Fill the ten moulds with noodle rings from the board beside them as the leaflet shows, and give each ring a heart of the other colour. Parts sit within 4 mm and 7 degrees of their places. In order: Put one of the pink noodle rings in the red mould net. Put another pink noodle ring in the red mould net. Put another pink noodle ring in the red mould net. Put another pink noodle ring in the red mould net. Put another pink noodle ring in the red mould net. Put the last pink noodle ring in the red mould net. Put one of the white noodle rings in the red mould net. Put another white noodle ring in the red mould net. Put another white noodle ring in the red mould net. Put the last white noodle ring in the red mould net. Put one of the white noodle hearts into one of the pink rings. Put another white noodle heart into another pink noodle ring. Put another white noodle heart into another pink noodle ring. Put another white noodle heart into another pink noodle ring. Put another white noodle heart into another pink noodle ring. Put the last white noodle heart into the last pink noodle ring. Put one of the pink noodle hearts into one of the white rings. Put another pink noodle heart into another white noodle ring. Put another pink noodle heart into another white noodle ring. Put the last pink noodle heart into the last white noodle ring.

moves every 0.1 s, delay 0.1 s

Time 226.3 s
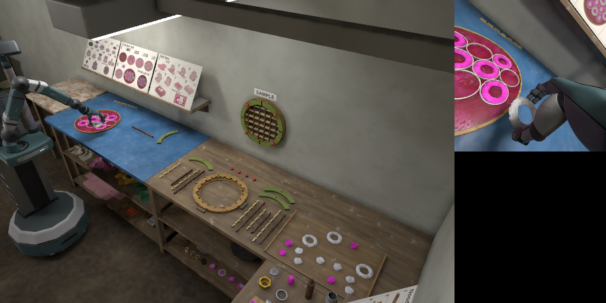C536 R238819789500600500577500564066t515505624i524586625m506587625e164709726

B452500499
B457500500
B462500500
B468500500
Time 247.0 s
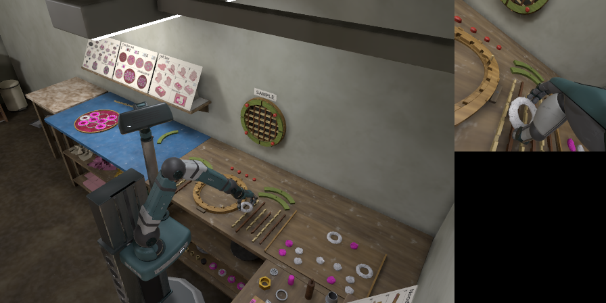C536 R515819568500600500583500555066t515506624i524588625m506587625e437710512

R496499504t500512500i500494501
hold
hold
hold
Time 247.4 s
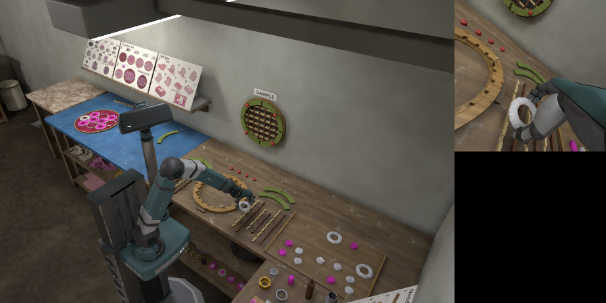C536 R515819568500600500583500556066t515507624i524588626m507588625e437709512

hold
B497500500
B493500500
B489500500
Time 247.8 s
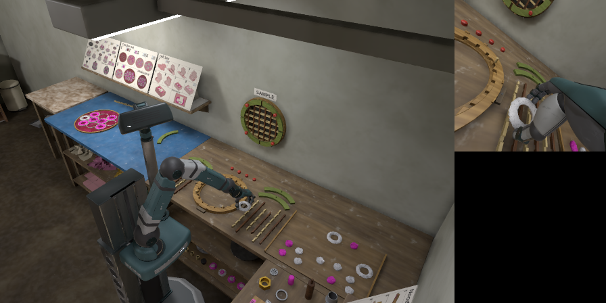C536 R513819570500600500583500556066t515507624i524588626m507588625e436709513

B485500500
B481500499
B478500499
B475500500
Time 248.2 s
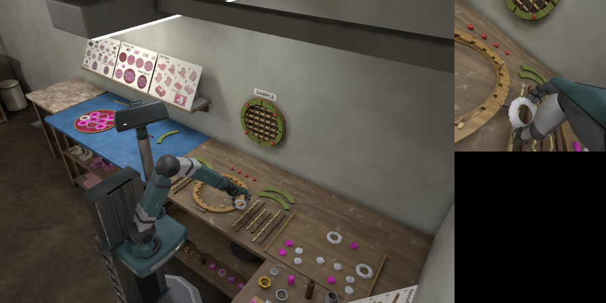C536 R508819574500600500583500555066t515507624i524588626m507588625e429709517

B471500500
B467500500
B464500499
B461500499
